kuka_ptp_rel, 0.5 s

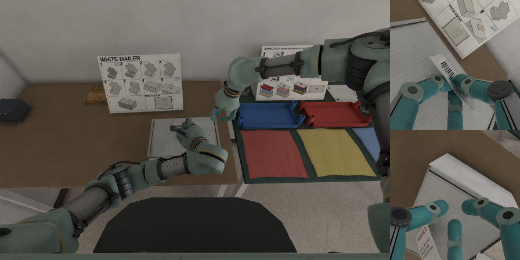R joints 98 23 -121 87 114 -59 -106, 577 -99 199, 14 17 -98, -99 -3 -14, 20, tips 0 -18 146, 16 9 146, -16 9 147. L joints 39 6 -74 106 35 -151 -55, 521 41 198, 82 37 -43, 51 -12 85, 0, tips 0 7 146, 4 -5 145, -6 -3 146. Torso joints 493. Base. Head 0 52. Camera 102 -1 722, 61 0 -79, 0 -100 0

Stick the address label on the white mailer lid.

R: GRIP(20.0)
L: PTP_REL {A1 0.35, A2 0.32, A3 -1.70, A4 -1.10, A5 -0.62, A6 1.92, A7 0.48}
